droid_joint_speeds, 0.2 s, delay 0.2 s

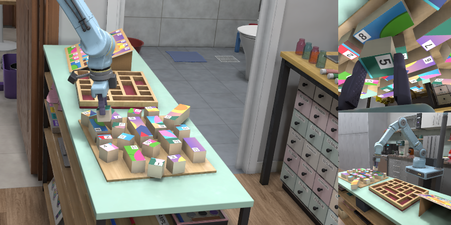R joints 5 38 -5 105 0 33 -21, 588 -73 105, 15 -1 -99, 5 100 0, 38. Torso joints 485. Base. Camera 678 -1659 763, 6 92 -39, 99 -3 10

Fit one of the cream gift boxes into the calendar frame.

[-0.81, 0.09, -0.38, -0.12, 0.11, 0.25, 1.06, 0.54, 0.000, 0.000, 0.000, 0.00]
